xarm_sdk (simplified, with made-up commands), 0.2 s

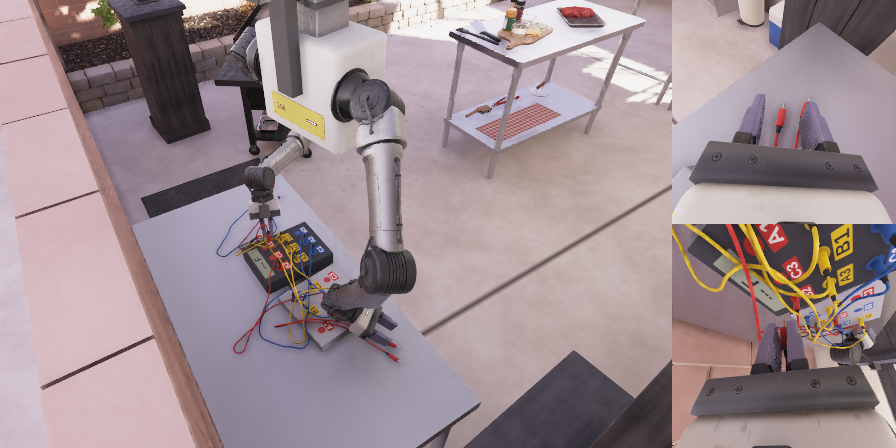R 203 -59 158, 25 38 -89, -84 55 0, 11. L 166 420 54, -35 82 -45, 92 39 0, 44. Base. Camera 768 846 1163, -50 -53 -68, -71 70 -2
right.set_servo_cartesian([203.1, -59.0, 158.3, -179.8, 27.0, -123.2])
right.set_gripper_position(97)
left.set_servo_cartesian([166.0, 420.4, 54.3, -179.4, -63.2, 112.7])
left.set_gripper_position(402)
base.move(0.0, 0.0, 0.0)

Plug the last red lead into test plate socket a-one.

right.set_servo_cartesian([214.7, -59.5, 154.6, -179.8, 27.1, -123.2])
right.set_gripper_position(3)
left.set_servo_cartesian([165.7, 422.3, 50.9, -179.6, -62.9, 113.2])
left.set_gripper_position(203)
